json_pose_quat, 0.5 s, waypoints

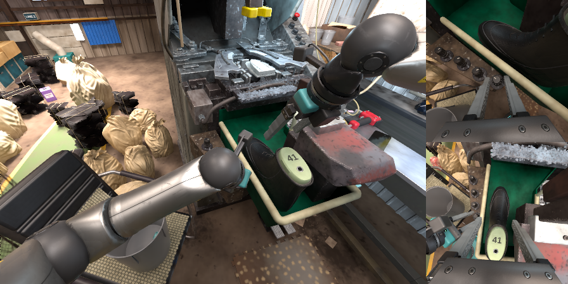R 357 -288 1072, 42 1 -91, 2 -100 0, 70. L 371 -193 920, 42 -41 -81, -70 -71 -1, 31. Camera 89 -26 1346, 70 -23 -68, -31 -95 0
{"right": {"position": [0.357, -0.288, 1.072], "rotation": [0.004, -0.976, -0.010, -0.217], "gripper": 0.070}, "left": {"position": [0.371, -0.193, 0.920], "rotation": [0.115, 0.879, -0.363, 0.288], "gripper": 0.031}}

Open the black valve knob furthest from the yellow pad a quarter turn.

{"right": {"position": [0.357, -0.288, 1.071]}, "left": {"position": [0.371, -0.194, 0.920], "gripper": 0.000}}
